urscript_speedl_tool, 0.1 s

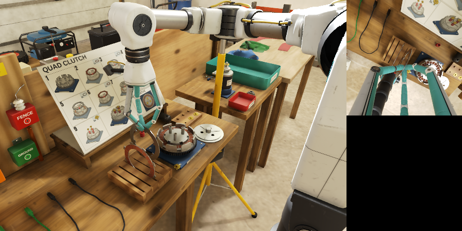R -87 418 587, 0 100 0, 62 0 79, 0, tips 0 -7 199, 4 3 199, -4 3 199. Base. Camera 591, 0 54 84, 100 0 0

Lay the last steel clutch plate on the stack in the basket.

speedl(in_tool([0.067, 0.126, -0.031, 0.09, 0.11, 0.39]), a=5)
rq_move(230)
set_thumb([0.000, 0.000, 0.000])
set_index([0.000, 0.000, 0.000])
set_middle([0.000, 0.000, 0.000])
set_base([0.000, 0.000, 0.00])
